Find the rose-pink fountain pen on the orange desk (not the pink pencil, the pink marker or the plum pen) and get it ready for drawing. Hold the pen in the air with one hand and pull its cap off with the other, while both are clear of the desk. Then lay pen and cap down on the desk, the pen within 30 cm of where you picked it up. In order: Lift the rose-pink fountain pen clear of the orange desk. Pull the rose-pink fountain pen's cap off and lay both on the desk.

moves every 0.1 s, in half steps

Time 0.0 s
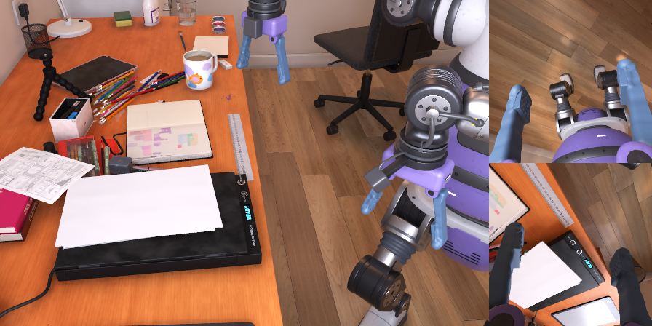C534 R510610494500600500575500434100e536540569 L560625391500600500425500566100e635586370

hold
R500504500 L500504500
R500516500e500516500 L500516500e500516500
R500532500e500534500 L500532500e500534500
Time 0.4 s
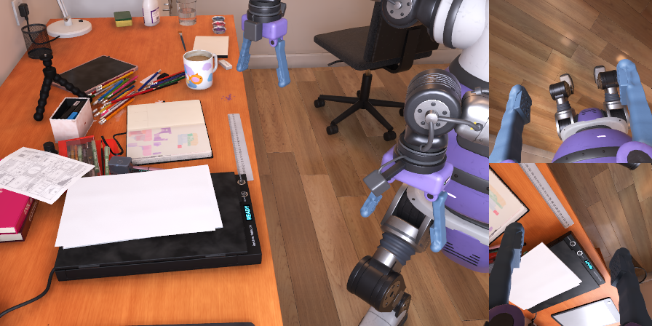C534 R510613495500600500575500434100e535542569 L560628391500600500425500566100e635587370

R500546500e500544500 L500546500e500544500
R500554500e497546499 L500554500e500548500
R500548500e497544499 L500548500e500544500
R500538500e500540500 L500540500e500540500
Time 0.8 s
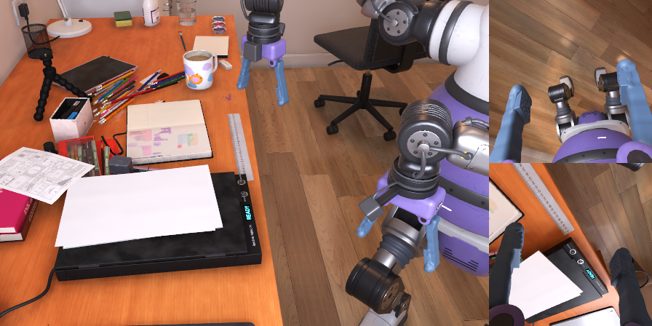C534 R510623495500600500575500434100e535552569 L560638391500600500425500566100e636597370

R500538500e500538500 L500538500e500538500
R500536500e500538500 L500536500e500538500
R500538500e500538500 L500536500e500538500
R500538500e500538500 L500538500e500538500
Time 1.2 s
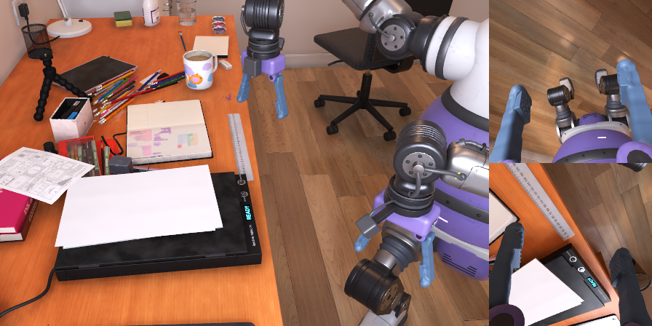C534 R510632495500600500575500434100e535560569 L560647391500600500425500566100e636606370

R500532500e502536499 L500532500e500534500
R500518500e504526500 L500518500e498524501
R500504500
R500498500
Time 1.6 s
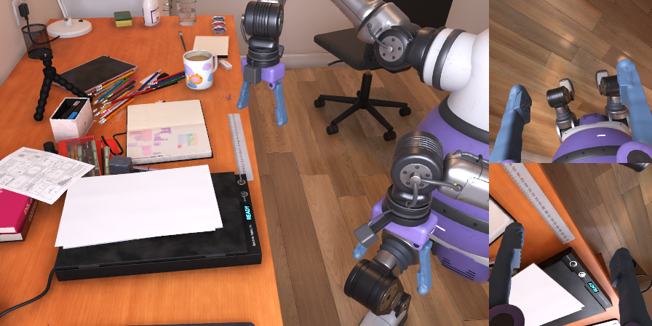C534 R510635494500600500575500434100e536566569 L560650391500600500425500566100e635611370

hold
hold
R496502500500496500494 L498500501498502501494
R477502501501480502500 L487496509493510507500
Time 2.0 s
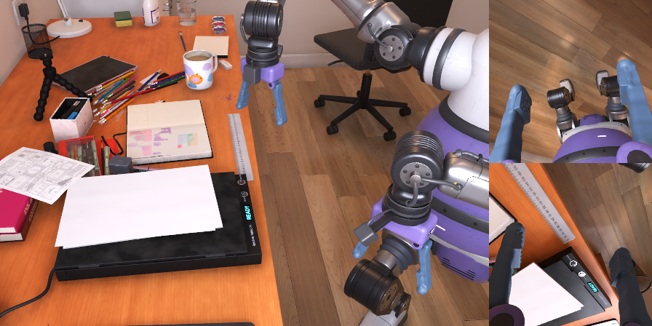C534 R509635495500600500577500436095e536566569 L559650392499600499426500567099e635611370

R451504501502464503486 L473490517487520513485
R429508500503448505500 L462486526481530519500
R416510499503436505491 L453484530480534525491
R410508500502430506500 L450482534479536527500
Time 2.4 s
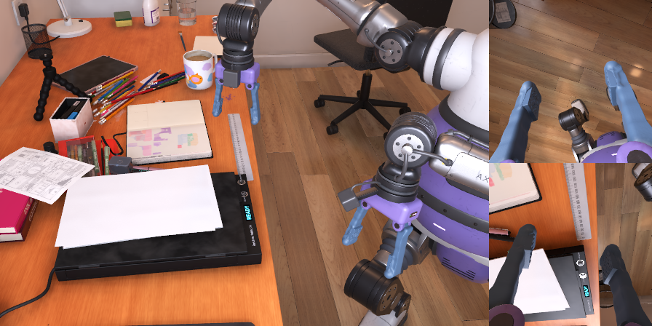C534 R493636495497600501596503473076e530571566 L551646398482598488443500582076e633609372

R410508500501430509492 L450482534482538528491
R410508500501430509500 L450482534483538530500
R411508498498430508491 L450482534487538532491
R411508498498430508500 L452480536490538533500e505504497
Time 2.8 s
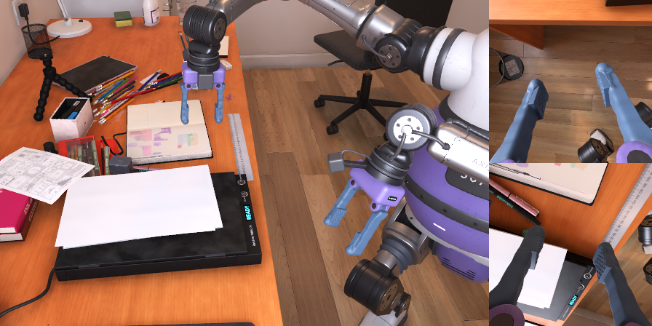C534 R473638495492600497596508525059e525576562 L540642405456589486469500595058e632608373

R412508499498430508491 L452480536491536534490e506504494
R411510498495430508500e482506469 L452482536494536535500
R411516498495430508491e479506464 L452482536495538534491
R412516497494430509500 L451476538498538534500
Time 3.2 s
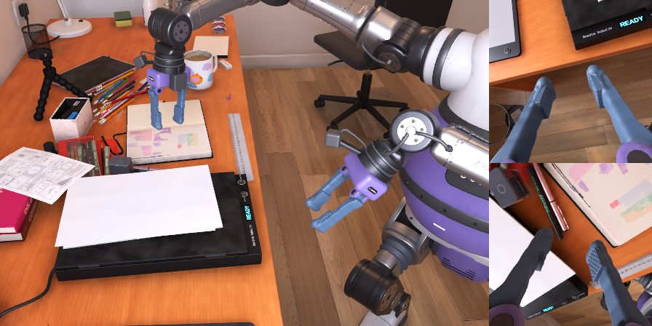C534 R454641495490599490570514570042e520576554 L529638414433574498497500600039e633610372

R418526498494432506492 L453482537500536533492
R423532499493434504500 L453482535502534532500
R434536497493440504496 L461484532505532530496
R450534496493452504500 L470484527506526525500
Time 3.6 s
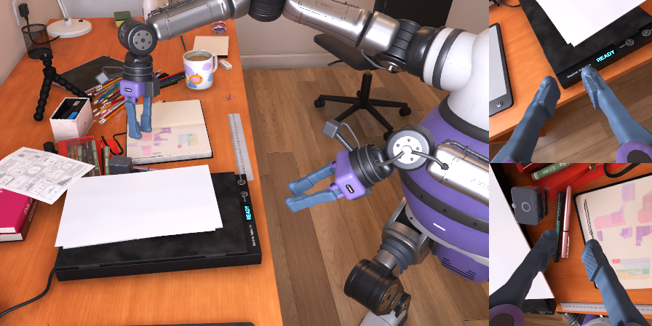C534 R439648495495598482531519593030e513582542 L520634421420557518522500598028e633616373

R466526495495466503500 L479490518504518517500
R483514499497482502500 L489494512501510509500
hold
L500500500501500502500
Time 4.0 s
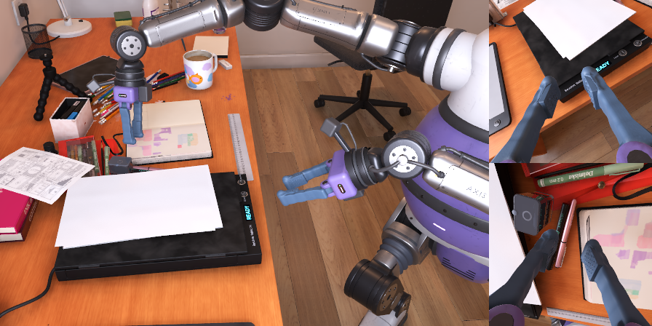C534 R435651495496598479519521596030e511586537 L518633423418552523528501596028e633618373

hold
hold
R507518493502498499476
R515536486
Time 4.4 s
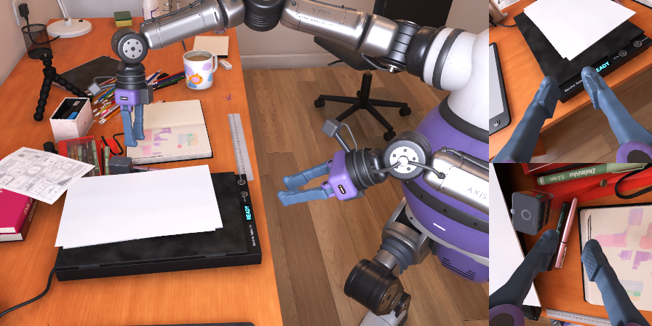C534 R437653494497598480519521596024e511586537 L518633423417551524528500596028e633619373

R517552482
R517558482
R512550485
R505536490
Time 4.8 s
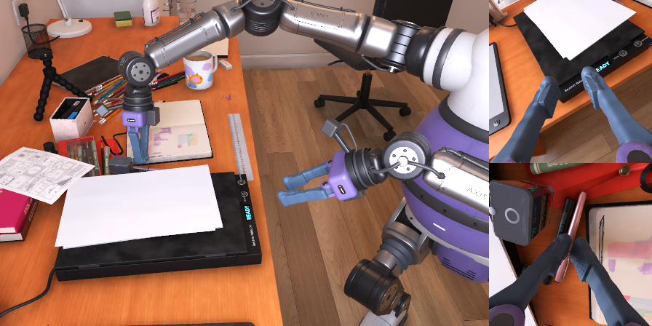C534 R439664490497598480519520596002e510589537 L518633423417551523528500596028e633619373

R501528494
R502522496
R517512496
R537506498
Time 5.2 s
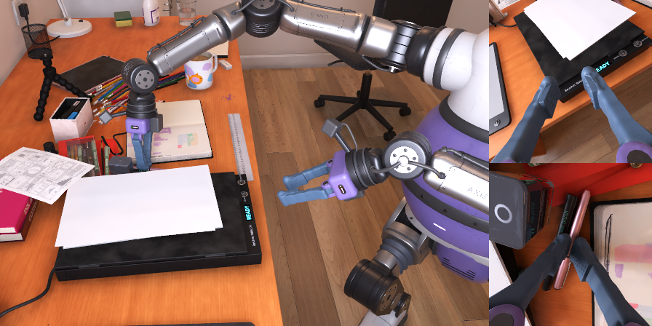C534 R442667489496598479519521596001e510590537 L518633423417551524528500596028e633619373

R562506503500500500500
R582506509
R587506511
R577506510
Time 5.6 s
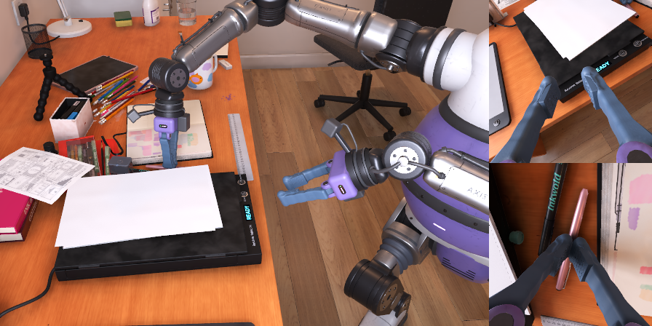C534 R458667490495598479519521596000e515588552 L518633423417551524528500596028e633619373

R548500508508500497500
R517496504516500495511e496474479
R496494500526500493500e482458438
R488492500532500494500
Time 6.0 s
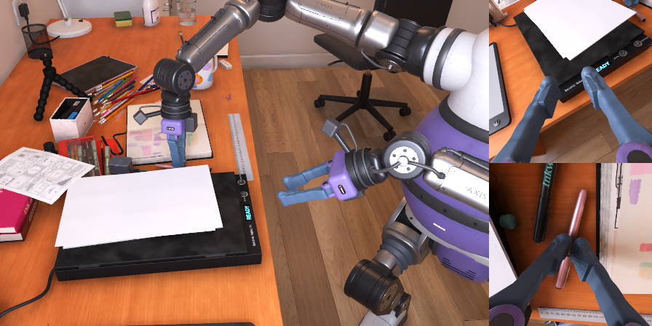C534 R461666491498600490519510598002e515585550 L518633423417551523528500596028e633619373

R492496498521500496500 L500500500
hold
hold
R500498500
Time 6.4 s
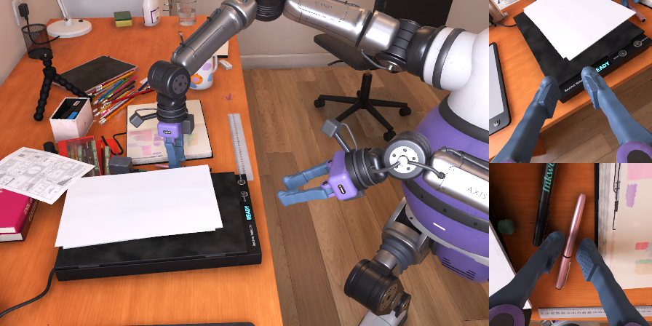C534 R460666491500600500519500598017e513582543 L518633423417551523528500596028e633618373

hold
hold
hold
R500508500500494500500
R500516500500492500500
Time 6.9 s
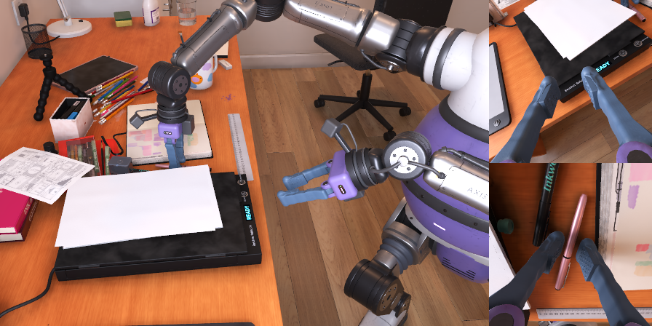C534 R460667491500600500517500599017e513582543 L518633423417551523528500596028e633618373

R498518501500494500500
R500514500
R500510500
hold
hold
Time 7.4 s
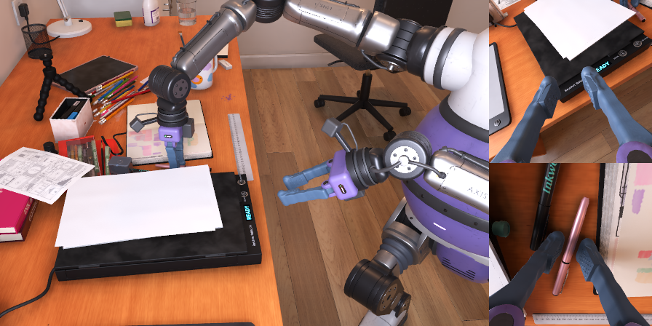C534 R460669491500600500515500599017e513583543 L518633423417551523528500596028e633618373

R500510500500500500491
R500510500500500500491
R502510499500500500492
hold
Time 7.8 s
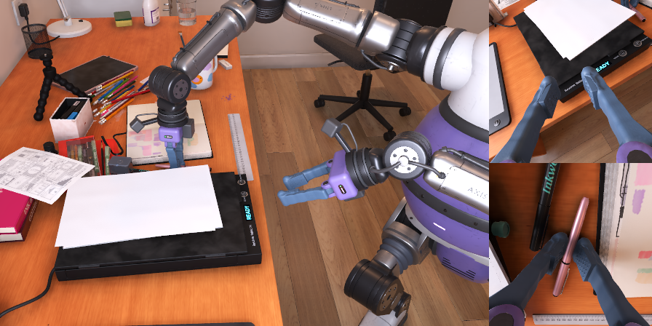C534 R460669491500600500515500599009e513583543 L518633423417551523528500596028e633618373

R500508500500500500496
hold
hold
hold
R501492502
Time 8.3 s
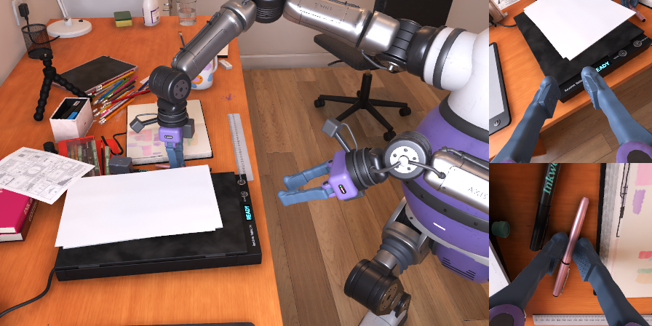C534 R460669491500600500515500599009e513583543 L518633423417551523528500596028e633618373

R501474502
R500452500
R502436496
R507424481
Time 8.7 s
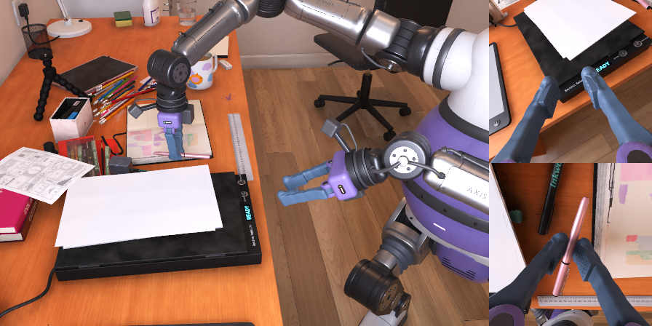C534 R461658490500600500515500599009e514580545 L518633423417551523528500596028e633618373

R513420465502502499500
R523438440502504499500
R532464420500506500500
R537482410499506498500
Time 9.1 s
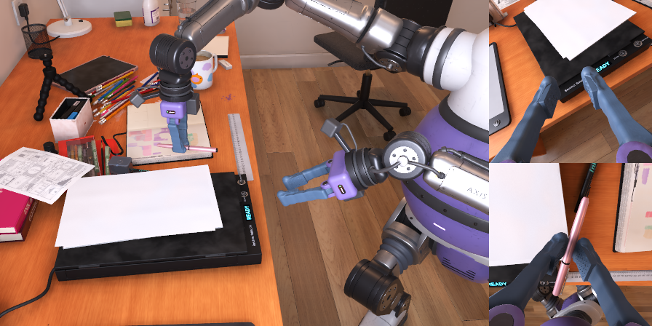C534 R466646476500600500518500598009e515573538 L518633423417551523528500596028e633618373

R539490409499506498500
R540492406500506500500
R540492406498506501500 L498502501
R538492407497506499500e508480426 L484508505
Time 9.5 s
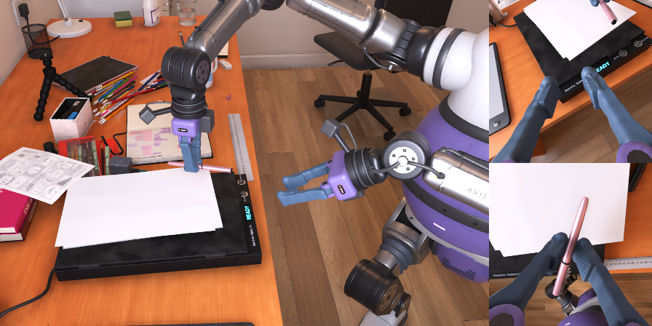C534 R475644455500600500523500597009e515569523 L517633423417551523527500596028e633618374

R537492410499506498500e511484424 L468514509
R535492414500506500500 L452518514
R532492420498506501500e505504440 L444522517
R524494437498504501500e499512458 L442524518
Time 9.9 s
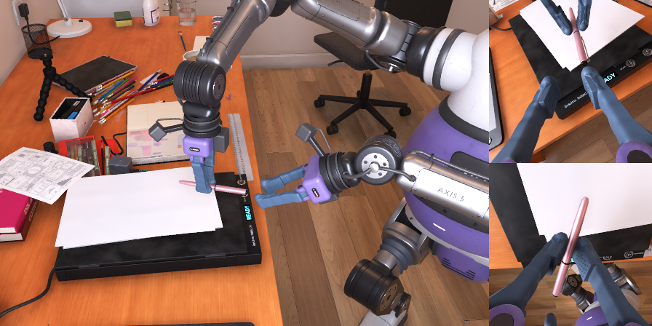C534 R482642437500600500527500596009e516567508 L506638427418551524528500596028e626619381

R517496456500502500500e500512469 L443524515500500500500
R511498476e501506483 L455518512
Re501500494 L470512509
R500498500 L484506505
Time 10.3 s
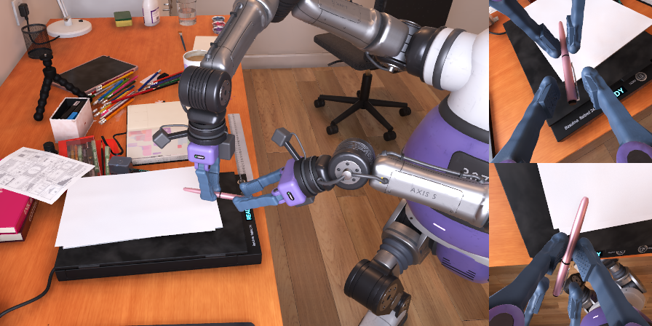C534 R484642433500600500528500596009e516569503 L498641429418552524528500596028e619619390

hold
hold
hold
L500500500500500500472
hold
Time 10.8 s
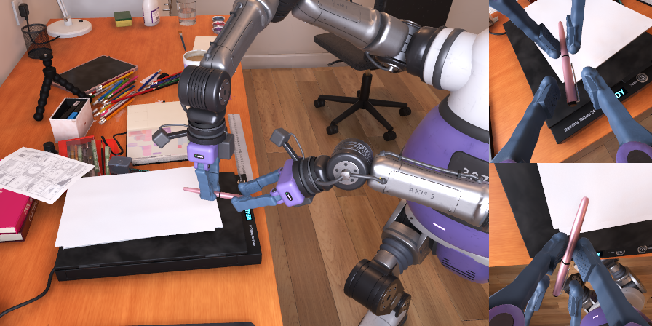C534 R484642433500600500527500596009e516568503 L498641429418551524528500596027e619619390

hold
hold
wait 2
L503500498
L508500497
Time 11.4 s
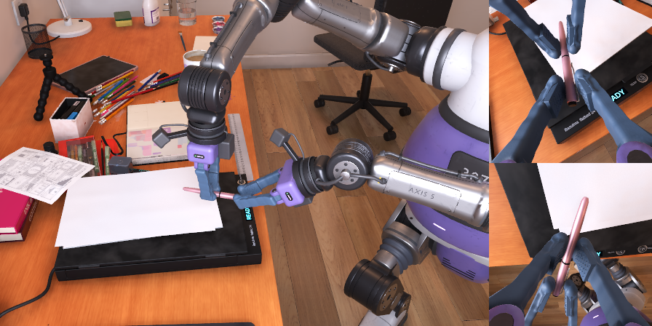C534 R484642433500600500528500596009e517568503 L498641429418551524528500596012e619619390

L516500495
L522500493
R494500502 L526500493
R488500503 L528500492
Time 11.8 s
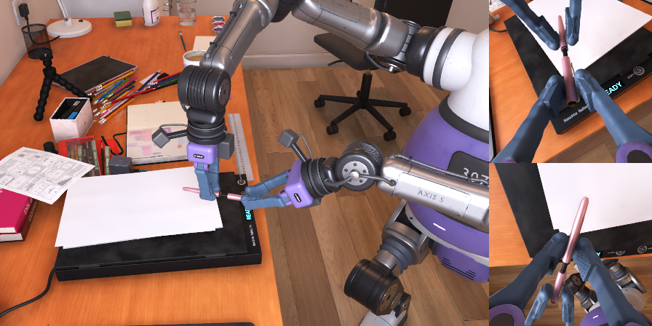C534 R484642433500600500527500596009e516569503 L501641428418551524528500596012e622620386

R482500505 L528500492
R480500506 L525500494
R483500506 L517500496
L508500497
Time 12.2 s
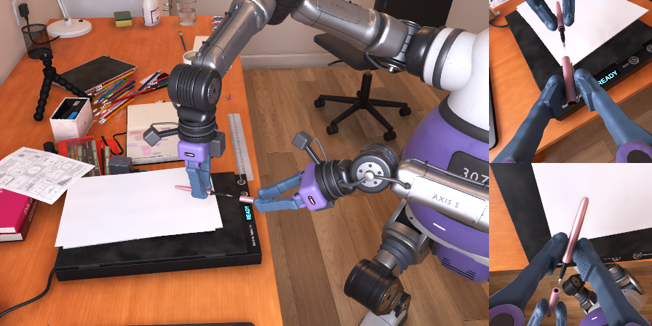C534 R480642434500600500528500596009e516570503 L507641426418551524528500596012e626622382

hold
hold
R491504523 L487504487501500497500
R482508550500498500500 L476508473500500496500
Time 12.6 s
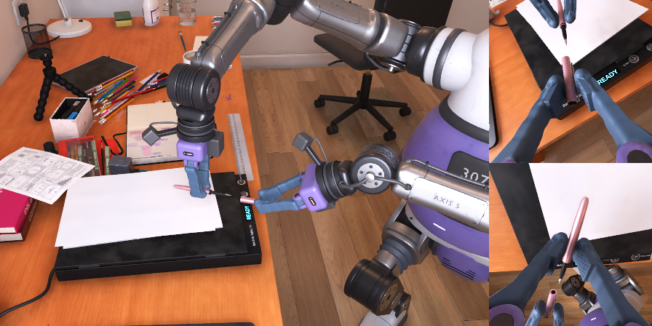C534 R479642436500600500527500596009e515570505 L506642425418552524528500596012e625621382

R474512574499494498500 L467510464498500497500
R472514587500494500500 L467514455497500495500
R470514590500494500500 L471516447498500494500
R470514590500494500500 L479518445498500494500
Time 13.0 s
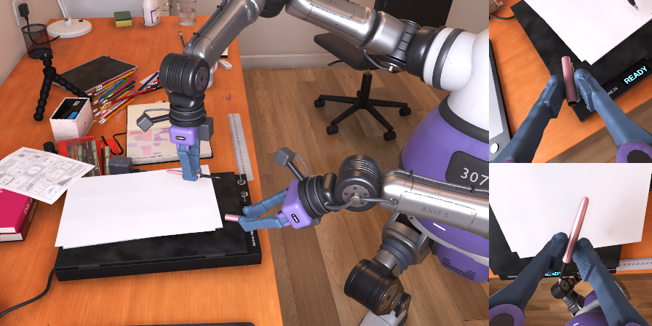C534 R473645453500600499523501597009e513572520 L499644415420556523528500596012e622620387

R470514590502494499500 L487526446498500494500
R470514590502494499500 L494534449497498492500
R469514589503494501500 L498546463498498494500
R469516589501494502500 L499554477497500495500
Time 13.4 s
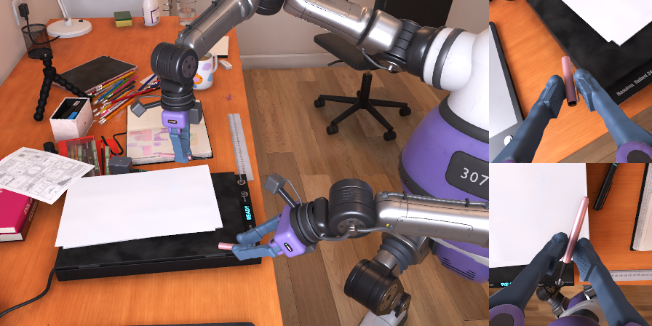C534 R466648473500600500519500598009e513576536 L497652405423560523528500596012e620622390

R471528585500494500500 L500558486498500497500e496516512
R475544575500494500500 L498552494
R481560552 L499544498
R489568531 L500532500
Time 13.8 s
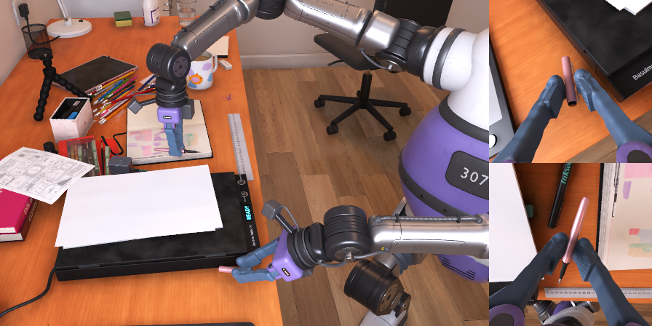C534 R461657489500600499515501599009e514582546 L497663403424561522528500596012e619626393

R494562513 L502524499
R499548503 L500518500
R502532499500500500500 L500510500
R500520500
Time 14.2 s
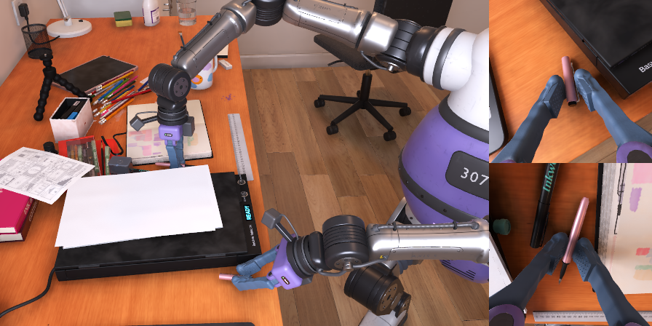C534 R460668491500600500515500599009e513585545 L497667403424561522528500596012e619627394

R499510498
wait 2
R500504500
R500502500500500500510 L498502501499500498512
R500502500500500500508
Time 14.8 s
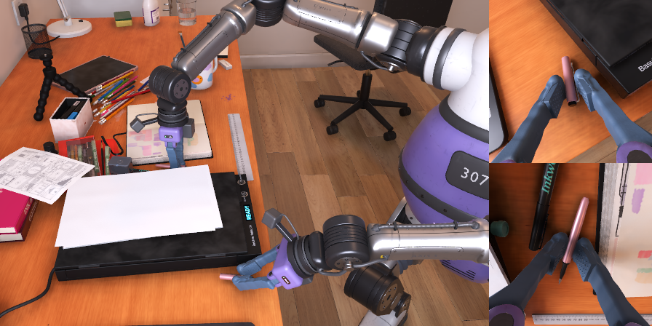C534 R460669491500600500515500599009e513586545 L498667403424562522528500596012e619627394

hold
R500504496 L498502501
R500500496 L501500502
R501482497 L507484500
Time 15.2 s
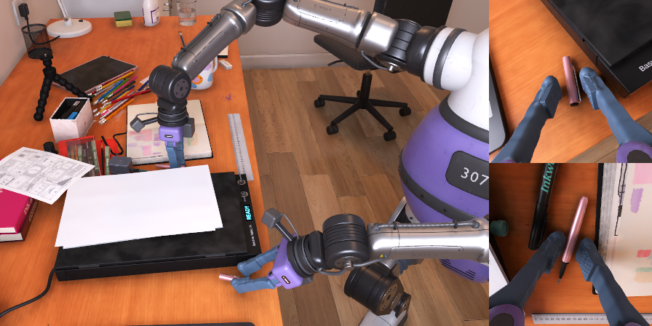C534 R460669491500600500515500599016e513586545 L498667403424562522528500596024e619627393

R499456498 L518462495
R500424500 L530436491
R500406500 L536426489e533470444
R500412500 L532430491e529468453
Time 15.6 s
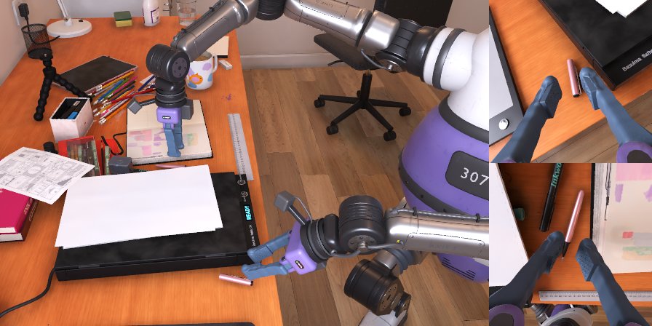C534 R460654491500600500515500599017e515582547 L503655402424562521528501596024e625623383

R500430500 L526444493e521470465
R500462500 L514468496e513484483
hold
hold
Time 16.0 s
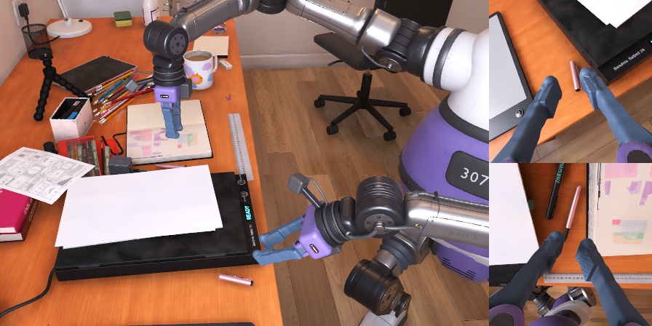C534 R460644491500600500515500599017e516579548 L507647401424562522528500596024e628619379

hold
hold
L500500500
hold
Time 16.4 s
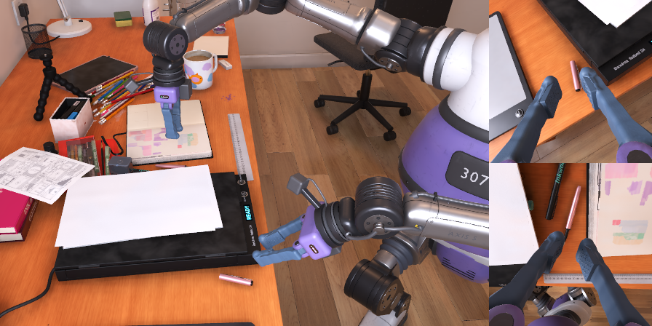C534 R460645491500600500515500599017e516579548 L507647401424562522528500596024e628619379

hold
hold
hold
hold
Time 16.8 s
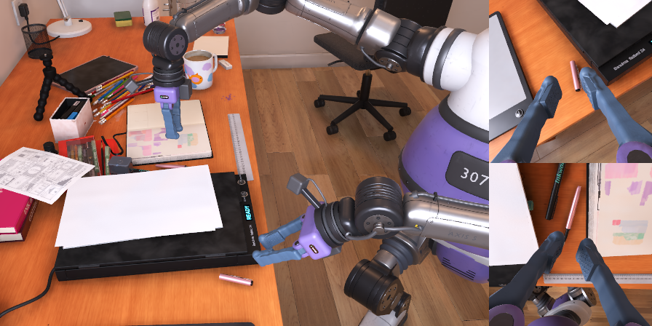C534 R460645491500600500515500599017e516579548 L507647401424562522528500596024e628619379

hold
hold
hold
hold
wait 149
done
